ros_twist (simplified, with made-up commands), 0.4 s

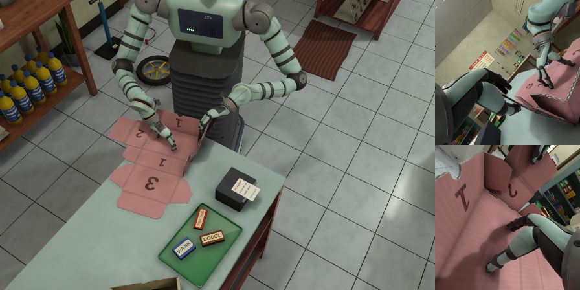R 514 -45 812, 1 2 -100, 46 89 2, 81, tips 14 -10 104, 18 87 105, 3 86 103. L 483 117 913, 53 -32 -79, -64 46 -62, 35, tips 12 -16 105, 17 -63 105, 3 -63 105. Base. Camera 1463 382 2180, -58 -13 -80, -23 97 2

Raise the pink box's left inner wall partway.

right_twist: {linear: {x: 0.000, y: 0.000, z: 0.000}, angular: {x: 0.00, y: 0.00, z: 0.00}}
right_gripper: {position: 0.081}
right_thumb: {thumb_x: 0.000, thumb_y: 0.000, thumb_z: 0.000}
right_index: {index_x: 0.000, index_y: 0.000, index_z: 0.000}
right_middle: {middle_x: 0.000, middle_y: 0.000, middle_z: 0.000}
left_twist: {linear: {x: -0.007, y: -0.084, z: 0.019}, angular: {x: 0.02, y: 0.18, z: -0.29}}
left_gripper: {position: 0.034}
left_thumb: {thumb_x: 0.001, thumb_y: 0.000, thumb_z: -0.003}
left_index: {index_x: 0.000, index_y: 0.000, index_z: 0.000}
left_middle: {middle_x: 0.000, middle_y: 0.000, middle_z: 0.000}
cmd_vel: {linear: {x: 0.000, y: 0.000}, angular: {z: 0.000}}
